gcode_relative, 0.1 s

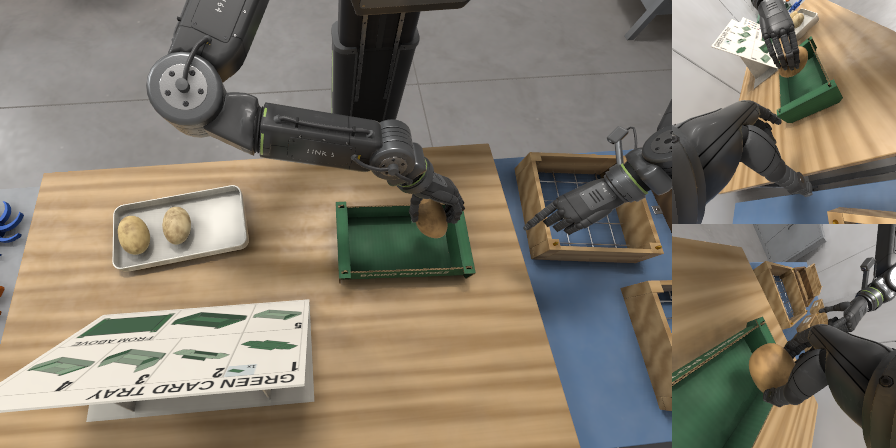R 439 13 127, 36 3 -93, -9 100 -1, 52, tips 12 7 105, 16 72 105, 4 71 105, -11 66 102, -23 68 92. L 479 231 142, 0 0 -100, -27 96 0, 61, tips 12 11 103, 13 -89 104, 5 -37 62, -8 -34 55, -18 -33 50. Base. Camera 685 -216 745, -37 6 -93, 12 99 2

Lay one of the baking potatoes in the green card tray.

T1 G91 G1 X0.1 Y1.8 Z-12.6 A0.0 B0.0 C0.0 S38.0
T2 G91 G1 X0.0 Y0.0 Z0.0 A0.0 B0.0 C0.0 S61.1
